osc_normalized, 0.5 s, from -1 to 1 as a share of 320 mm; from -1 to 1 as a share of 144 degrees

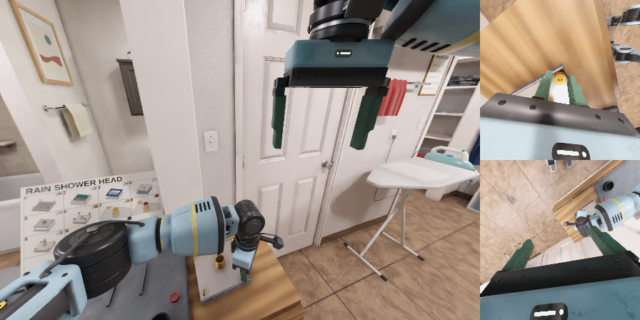R 419 -106 487, 0 0 -100, 0 100 0, 110. L 515 -7 46, 0 0 -100, -94 33 0, 31. Base. Camera 179 3 547, 93 3 -36, 3 -100 0

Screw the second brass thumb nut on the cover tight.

[0.000, 0.000, 0.000, 0.000, 0.000, 0.000, -1.00, 0.000, 0.000, -0.002, 0.000, 0.000, -0.005, 1.00, 0.000, 0.000, 0.000]
